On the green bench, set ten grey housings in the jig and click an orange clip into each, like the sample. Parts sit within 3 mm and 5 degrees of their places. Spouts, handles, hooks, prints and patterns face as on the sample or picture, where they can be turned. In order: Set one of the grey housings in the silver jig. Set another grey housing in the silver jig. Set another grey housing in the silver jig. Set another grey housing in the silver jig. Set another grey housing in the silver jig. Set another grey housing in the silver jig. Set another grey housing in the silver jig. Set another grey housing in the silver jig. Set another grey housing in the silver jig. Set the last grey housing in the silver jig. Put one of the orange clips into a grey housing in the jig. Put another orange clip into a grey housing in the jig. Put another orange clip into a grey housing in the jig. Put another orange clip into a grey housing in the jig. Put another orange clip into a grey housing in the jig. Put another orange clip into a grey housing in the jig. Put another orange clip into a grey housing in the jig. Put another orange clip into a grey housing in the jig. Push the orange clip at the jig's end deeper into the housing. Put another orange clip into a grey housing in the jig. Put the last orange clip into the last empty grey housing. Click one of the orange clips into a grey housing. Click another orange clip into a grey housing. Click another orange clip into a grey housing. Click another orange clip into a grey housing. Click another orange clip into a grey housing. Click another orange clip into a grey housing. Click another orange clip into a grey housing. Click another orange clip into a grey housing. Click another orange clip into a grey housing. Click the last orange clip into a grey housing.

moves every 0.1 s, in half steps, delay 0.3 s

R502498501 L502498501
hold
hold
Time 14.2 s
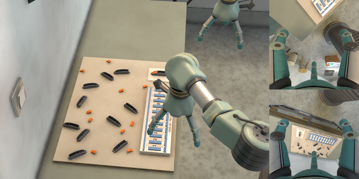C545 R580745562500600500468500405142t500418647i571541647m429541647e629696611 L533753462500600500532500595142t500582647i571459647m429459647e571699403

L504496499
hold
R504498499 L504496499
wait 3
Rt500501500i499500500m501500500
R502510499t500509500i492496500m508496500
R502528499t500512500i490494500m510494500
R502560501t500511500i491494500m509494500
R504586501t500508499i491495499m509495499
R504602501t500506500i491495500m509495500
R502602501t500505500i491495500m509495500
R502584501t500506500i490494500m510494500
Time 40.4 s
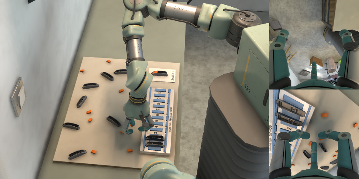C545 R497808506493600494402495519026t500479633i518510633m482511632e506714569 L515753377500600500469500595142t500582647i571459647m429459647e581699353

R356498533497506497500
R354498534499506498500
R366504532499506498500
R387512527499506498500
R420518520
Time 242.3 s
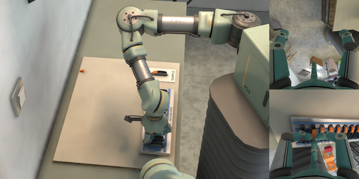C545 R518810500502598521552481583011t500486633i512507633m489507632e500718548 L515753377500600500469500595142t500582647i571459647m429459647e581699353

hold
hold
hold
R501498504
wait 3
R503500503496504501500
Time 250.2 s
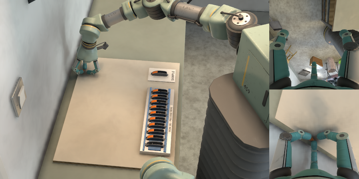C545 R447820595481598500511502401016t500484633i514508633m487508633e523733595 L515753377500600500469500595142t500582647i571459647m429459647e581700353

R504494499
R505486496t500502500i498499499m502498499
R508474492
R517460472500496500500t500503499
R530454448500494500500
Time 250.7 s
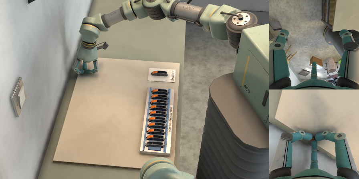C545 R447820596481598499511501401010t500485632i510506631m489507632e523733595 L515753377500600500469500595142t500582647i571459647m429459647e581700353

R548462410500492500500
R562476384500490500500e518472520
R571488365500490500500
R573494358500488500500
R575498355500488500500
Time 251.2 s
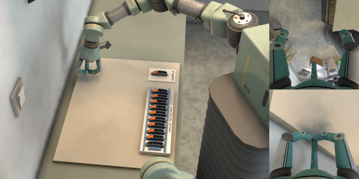C545 R452813585481598498515501401009t500486633i509505632m489508633e527728600 L515752377500600500469500595142t500582647i571459647m429459647e581700353

R577498357499488498500
R575498357499488498500
R575496357499488498500e459504457
R575498357500486500500e452506447
R575496357500486500500e447510436
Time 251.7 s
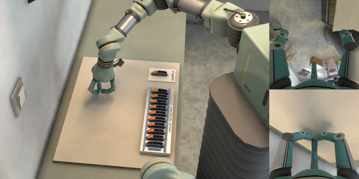C545 R467812555481598497523501403009t500486633i509505632m489508633e527726601 L515753377500600500469500595142t500582647i571459647m429459647e581699353

R573498358500488500500e445516426
R572502362498488499500e443520414
R563516381498490501500e450526414
R553528405500492500500e461532424
R534532441500496500500e475528445
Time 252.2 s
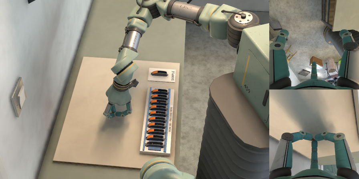C545 R483812523481598495532502405009t500486633i509505632m489508633e518728590 L515752377500600500469500595142t500582647i571459647m429459647e581699353

R519526470
R506516492
hold
R501498502500498500500
hold
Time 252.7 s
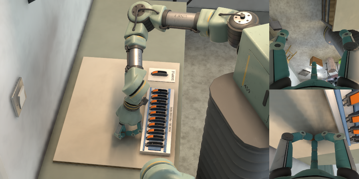C545 R491818507482598494536501407009t500486633i509505632m489508633e510733576 L515753377500600500469500595142t500582647i571459647m429459647e581699353

hold
R502502501
R502506501
R502506501
hold
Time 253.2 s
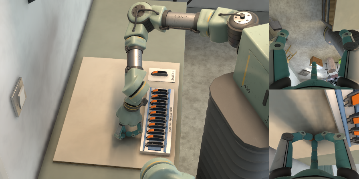C545 R491818507482598494537501407009t500486633i509505632m489508633e510734575 L515753377500600500469500595142t500582647i571459647m429459647e581699353

hold
hold
hold
R501500502
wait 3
Rt500501499m501498499
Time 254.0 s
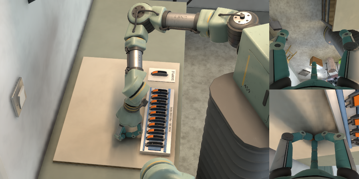C545 R491819507482598494537501407009t500486633i509505632m489508633e510734575 L515753377500600500469500595142t500582647i571459647m429459647e581699353

Rm500499500
Rt500499500i501500500m499500500
Rt500498500i502501500m498501500
Rt500496500i504502500m497502500
R502498501i505503500m496502500
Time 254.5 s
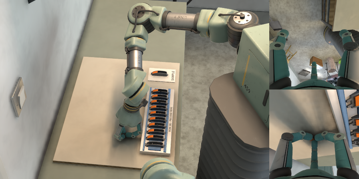C545 R491820507482598494537501407009t500487633i509505632m489508633e510735575 L515753377500600500469500595142t500582647i571459647m429459647e581699353

Ri504503501
Rm498500499
hold
hold
R502496501i501500500
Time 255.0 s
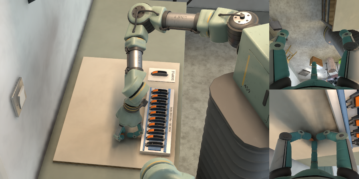C545 R491820507482598494537501407018t500483633i514508632m485510633e510735575 L515753377500600500469500595142t500582647i571459647m429459647e581699353

R502488501
R502480501500496500500
R500468500504480499500
R502464499508458498500
R500470500514428498500
R502482499518406497500
R502492499518390497500e483456476
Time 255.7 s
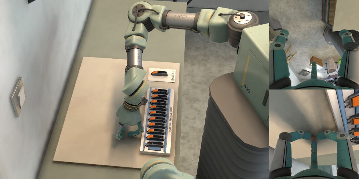C545 R491817507482598494540502408020t500482632i515509632m484509632e510733576 L515753377500600500469500595142t500582647i571459647m429459647e581699353

R502496499517384495500
R500498500517382495500
R500496500515382496500
R500496500513382494500
R502498501511382493500
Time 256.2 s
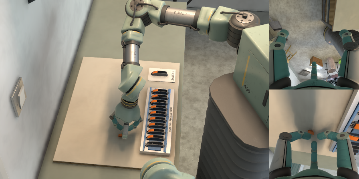C545 R491814507488599495589509454020t500482632i515509632m484509632e507724573 L515753377500600500469500595142t500582647i571459647m429459647e581700353

R502498501511382493500e487468468 Le494502502
R502498499509386494500e490480470
R500496500507400494500
R502500499503420495500e495504489
R502498501501448496500
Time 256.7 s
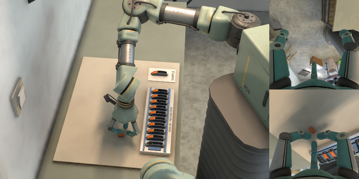C545 R491814507496600498591505541020t500482632i515509632m484509632e505717567 L515753377500600500469500595142t500582647i571459647m429459647e581700353

R502498501499472498500
hold
hold
hold
hold
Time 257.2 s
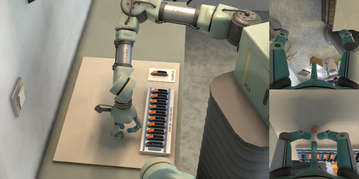C545 R491814507500600499556500583020t500482632i515509632m484509632e504715565 L515752377500600500469500595142t500582647i571459647m429459647e581699353

hold
R501506504500496500500
R501518504500492500500
R501524504502492499500
R501524502
R501516502
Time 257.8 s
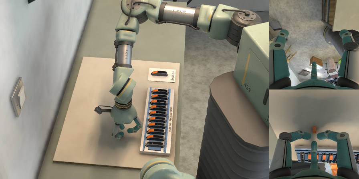C545 R491815507500600499554501584020t500482632i515509632m484509632e504716565 L515753377500600500469500595142t500582647i571459647m429459647e581699353

R502510501
hold
hold
R502498501
hold
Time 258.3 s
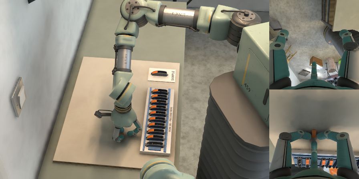C545 R491819507500600500552500585020t500482632i515509632m484509632e503719563 L515753377500600500469500595142t500582647i571459647m429459647e581699353

hold
R502498499498498501500t500505500i496498500m504497500
hold
Rt500505500i496498500
Rt500504500i496498500m504498500
Rt500500499i498499499m501500499
R502496501i499498498
R502482501
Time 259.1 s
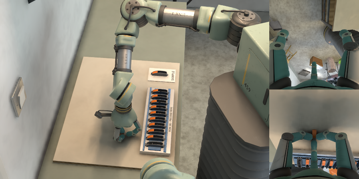C545 R491819507500600499551500586012t500487633i512508633m488507632e503719564 L515753377500600500469500595142t500582647i571459647m429459647e581699353

R508466498502500501500t500502499i498497499m501499500
R527446486506500500500
R557440472512500499500
R591450453520502497500
R614472438526502497500
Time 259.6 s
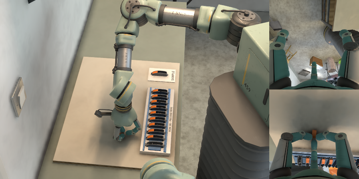C545 R491817507500600500551500586011t500486632i512507632m489507632e504718564 L515753377500600500469500595142t500582647i571459647m429459647e581699353

R614494438528500497500
R595504447522500498500
R562508469514500498500
R535508484
hold
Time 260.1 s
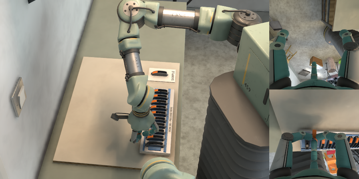C545 R509809498501599514552487585010t500486633i512507633m490506632e500712548 L515753377500600500469500595142t500582647i571459647m429459647e581699353

hold
hold
hold
hold
R502500499500506500500
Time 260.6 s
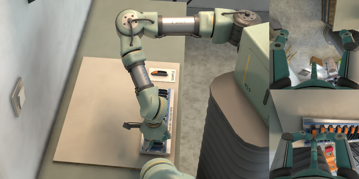C545 R517811493502598520552482584010t500486633i512507633m490505632e499714538 L515753377500600500469500595142t500582647i571459647m429459647e581699353

R502502499500512500500
R502504499
hold
R500504500498502501500
R500504500494500500500
